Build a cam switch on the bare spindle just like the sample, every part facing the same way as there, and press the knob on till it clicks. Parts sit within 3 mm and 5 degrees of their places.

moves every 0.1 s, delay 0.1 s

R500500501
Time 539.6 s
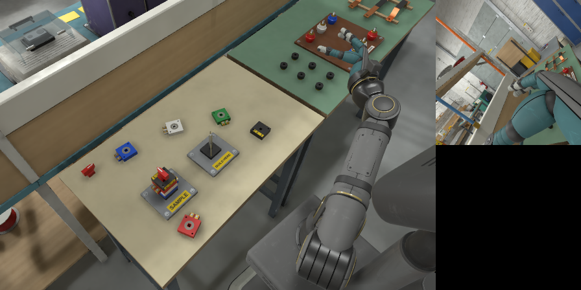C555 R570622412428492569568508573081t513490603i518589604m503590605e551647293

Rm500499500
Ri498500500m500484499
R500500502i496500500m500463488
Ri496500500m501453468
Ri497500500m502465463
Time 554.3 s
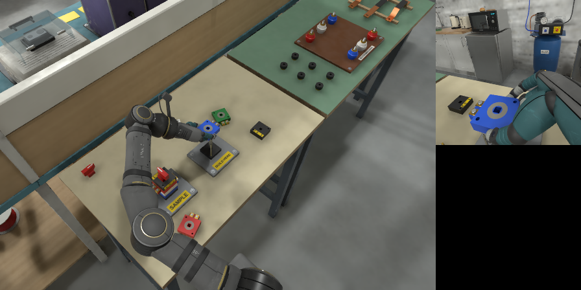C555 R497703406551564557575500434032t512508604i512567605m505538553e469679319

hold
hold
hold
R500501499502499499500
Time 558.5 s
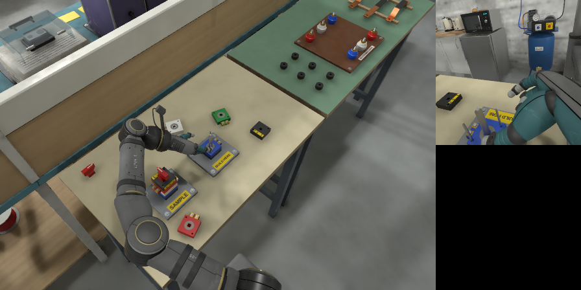C555 R491705399552561559575501433045t513500605i512578605m505537561e465679312

R500450501m500500501
R501465500
R501482501
hold
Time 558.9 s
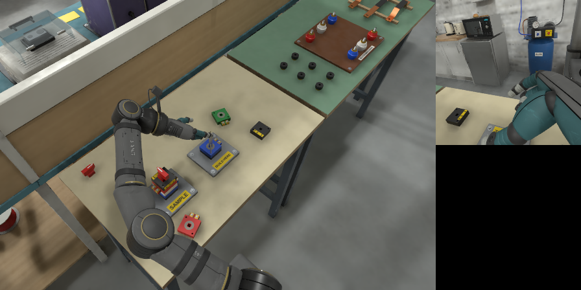C555 R491688399552561559574501433045t513500605i512578605m505537562e468671313

R500499501
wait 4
R500500500
hold
hold
hold
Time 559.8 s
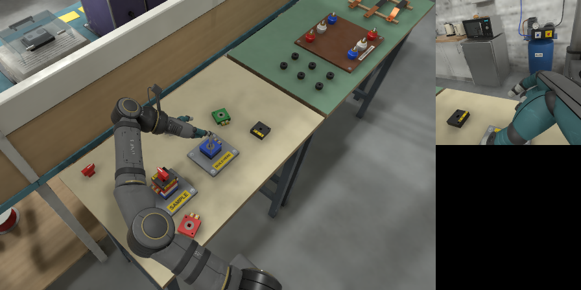C555 R491687399552561559574501433045t513500605i512578605m505537562e468670314

R499496500500499500500
R497489500501497501500
R495479499502494502500
R493469497503491504500
R492460495503488505500e504474480
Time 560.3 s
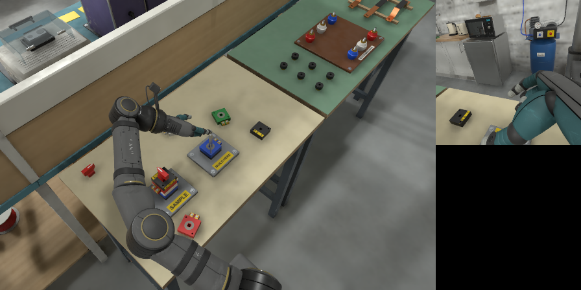C555 R490684399550561562576503436045t513500605i512578605m505537562e468669312

R492453493503486506500e507468476
R495447492504484507500e511464473
R499443491504482508500e515462470
R503441490503480508500e522459468
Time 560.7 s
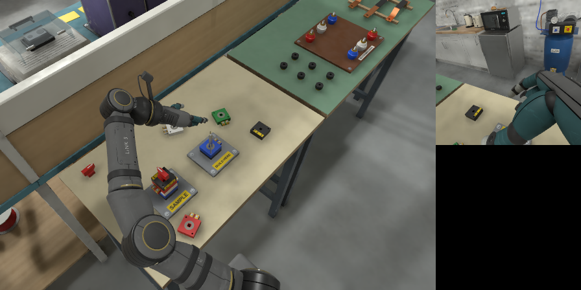C555 R486669397535561571585510449045t513500605i512578605m505537562e470659304

R509443491502478509500e529458468
R516447493501477509500e537457469
R523456496500476510500e544459473
R527466501498475509500e552461478
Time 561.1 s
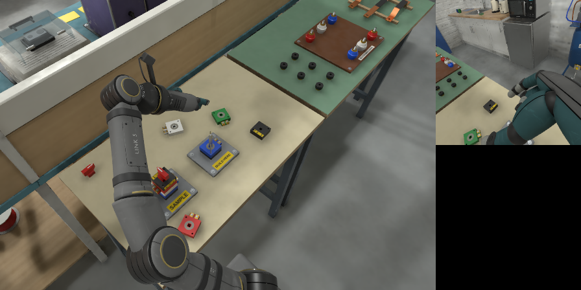C555 R488647394505562579594523476045t513500605i512578605m505537562e483640291

R528479507496472509500e558465485
R525490513494468509500e564470494
R519500518492463509500e567476504
R511504522492458509500e568483516
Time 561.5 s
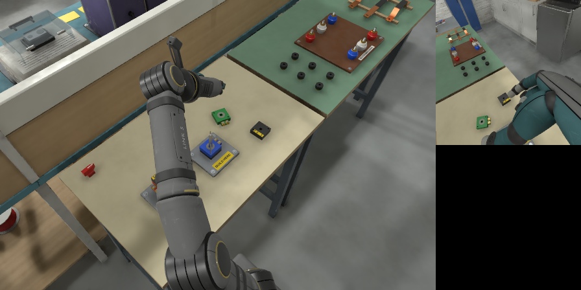C555 R496639395476564573595532503045t513500605i512579605m505537562e498631287

R505505525493452509500
R501505528497449508500
R500506529501449508500e553506541
R499510531506451507500e544512545
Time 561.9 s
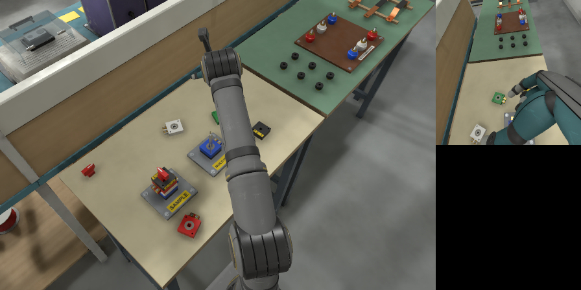C555 R497642403433564538572544554045t513500605i512579605m505537562e527628298

R498516532509454506500e535518547
R497524534512458505500e528522548
R496531534514462504500e521526548
R494539534516466503500e515529546
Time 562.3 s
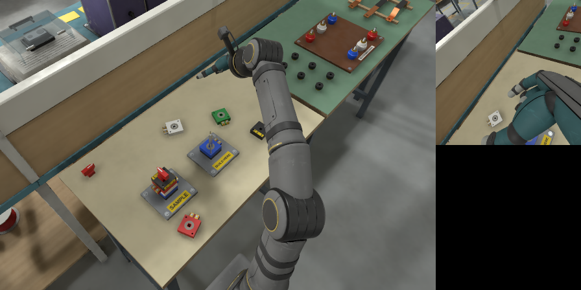C555 R496647411418558505535542584045t513500605i512579605m505537562e536632311

R491544532517470502500e509531543
R489549529517474501500e504531539
R486550526516477501500e499531535
R485550522515480500500e497529531
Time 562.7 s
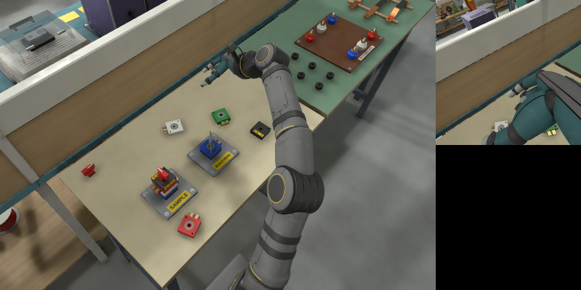C555 R493664423420557482494522597045t513500605i512579605m505537562e540646330

R485548518514483499500e495527527
R486544514512486498500e494524521
R487538511510489498500e494521517
R489530508508491499500e494517513
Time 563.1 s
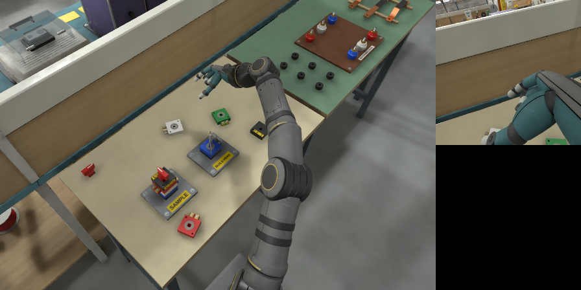C555 R489679429424561476476508597045t513500605i512579605m505537562e539653337

R491523505506494499500e495512509
R494515503504496500500
hold
R499502501501499500500
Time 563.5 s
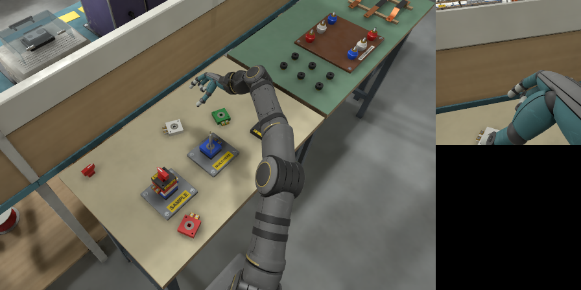C555 R486689431427564474467500594045t513500605i512579605m505537562e537659341

hold
hold
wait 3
R499499499
hold
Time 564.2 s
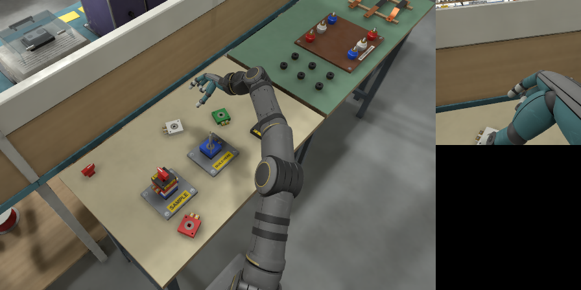C555 R486689431428564474467500594045t513500605i512579605m505537562e537659341

hold
hold
R499506502
R498513503
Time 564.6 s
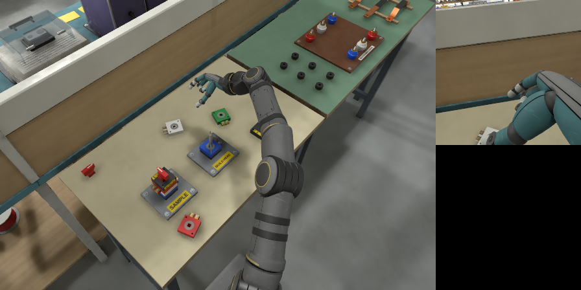C555 R486689431428564474467500594045t513500605i512579605m505537562e537659341

R496527507
R494538510
R493550513
R492555514
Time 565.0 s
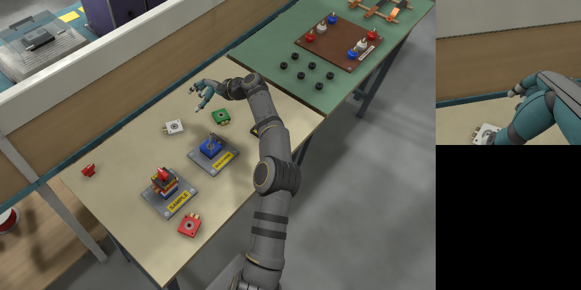C555 R484699434428564474466500594045t513500605i512579605m505537562e536663343

R490556512500501499500
R487552509
R486540503
R487527499
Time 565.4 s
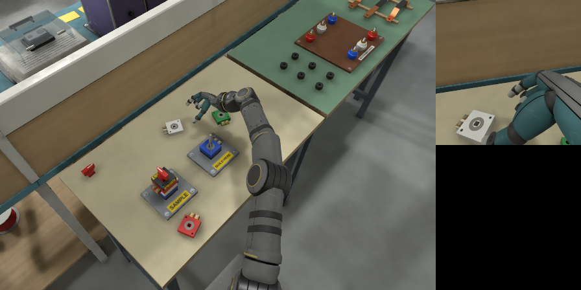C555 R480719438428565475467501594045t513500605i512579605m505537562e533676349

R491513498
hold
R499501500
hold
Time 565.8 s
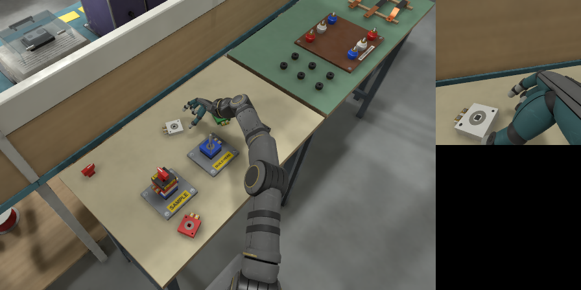C555 R478723437428565475467500594045t513500605i512579605m505537562e533677349

hold
R494504498
R488510495
R478518491
R473523490500500501500
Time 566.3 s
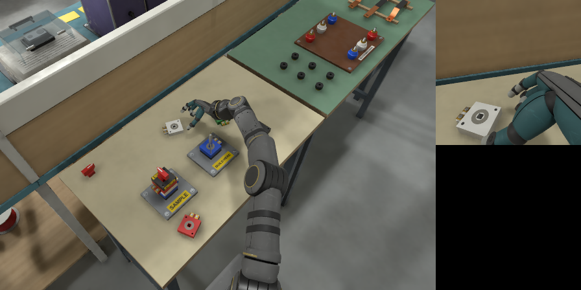C555 R476725436428565475467500594045t513500605i512579605m505537562e533677349

R476520491
R484513494
R493506497
hold
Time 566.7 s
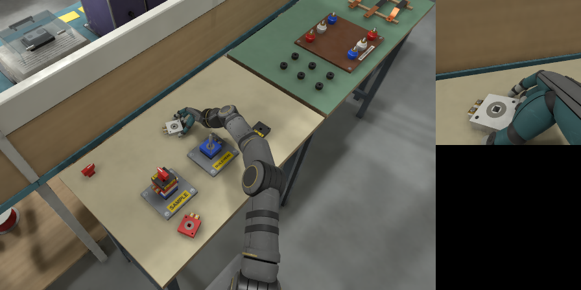C555 R468731434427564475467500595045t513500605i512579605m505537562e532678350

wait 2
Rt500502500i500497500
Rt500504500i500495500
Ri500495500
Rt500504500i500495500
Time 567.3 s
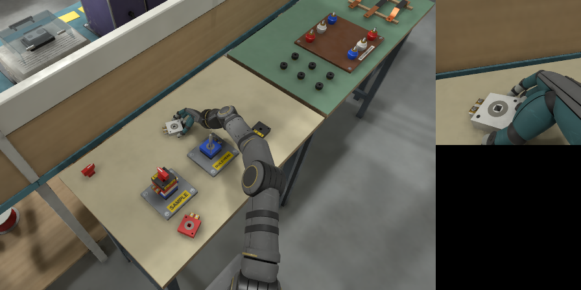C555 R468732433427564475467500595040t513503605i513574605m505537562e531678350

Rt500503500i500495500
Rt500503500i500495500
Rt500503500i500495500
Rt500503500i500495500
Rt500499500i500499500
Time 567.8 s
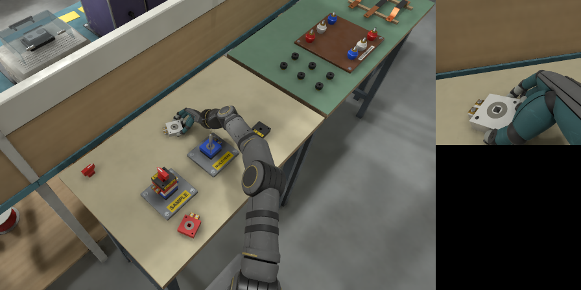C555 R468732434427564475467500595034t513506605i513568605m505537562e531678350

Rt501507500i501492500m500500499
Rt501515499i502485498m500500497
Rt501520498i502482497
R500498500m500500497
R500492500t501521497i501480496m500500497
R500483499501503500500
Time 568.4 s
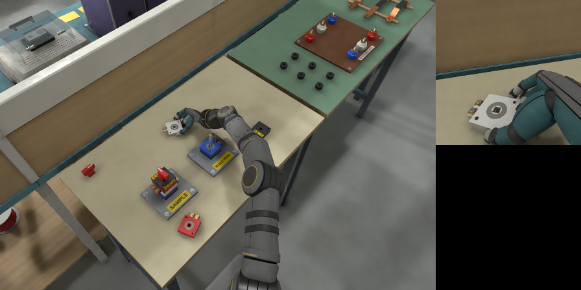C555 R468731434427564475467500595032t513507605i513566605m505537559e531678350

R501469498501513500500m500500497
R502459495500524500500
R504454492500531500500
R505457490500534500500m500500498
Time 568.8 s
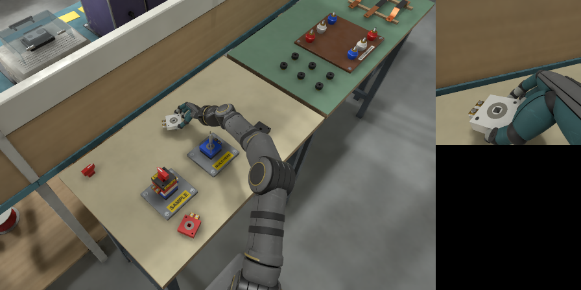C555 R468721433424564489485499599032t513508604i511566605m505537556e534668346

R505461490500534499500
R505464490499535499500
R504466490500535499500i503480496m500501498
R505467490500535500500
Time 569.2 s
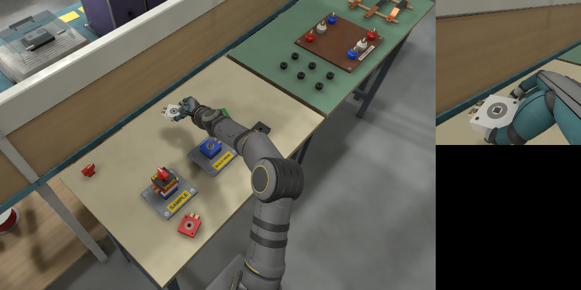C555 R470706430427565524531500595032t513508604i512566605m505537554e529644331

R506466490501535500500e452470461
R507465490501535500500
R508469488500536500500
R508473487499536500500
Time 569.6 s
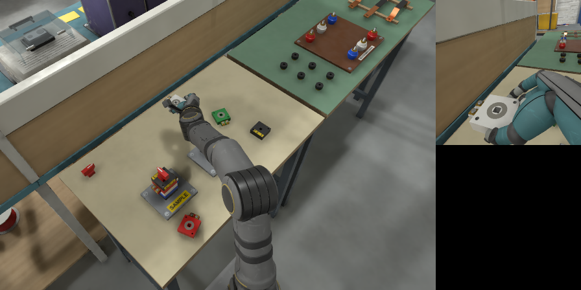C555 R474694428444564553568499574032t513508604i512566605m505538552e516635319

R509476485499535500500
R511478484500535500500
R514482482500535500500
R516486481500535500500
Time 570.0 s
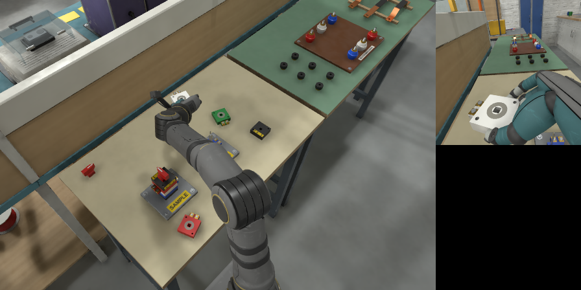C555 R478687423466564569590500544032t513508604i512566605m505538552e513635316

R517493480500535500500
R518498480500535499500
R519505480500536499500
R520510481500536500500
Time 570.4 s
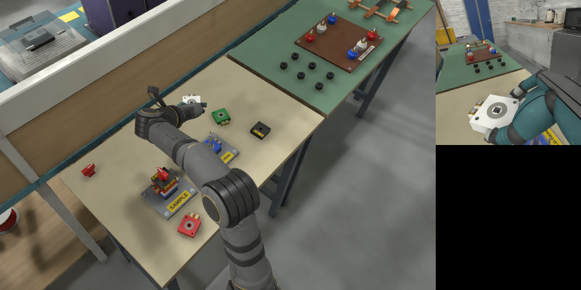C555 R486685416498564577600500503032t513508604i512566605m505538552e509637318

R519518483500535500500
R516524485500535500500
R514532487500535500500
R511536490501533500500
